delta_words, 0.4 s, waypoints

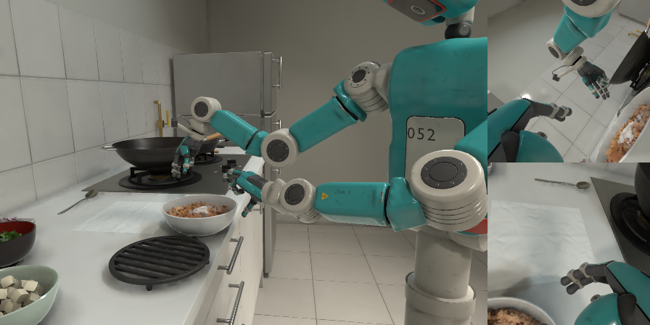R -156 184 813, -9 87 -48, -57 35 75, 36, tips 10 8 82, 16 55 83, 4 54 83, -6 26 43, -14 26 39. L -18 196 649, -60 61 52, 42 79 -45, 63, tips 10 8 81, 15 -67 83, 4 -70 83, -7 -26 43, -14 -26 39. Camera 307, 0 20 98, 100 2 0

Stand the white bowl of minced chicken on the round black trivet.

R right 0 open 27t500484499i498514499m498515500r498538538l496534532 Lt500500501i500498500m500500500r500500501l500500500
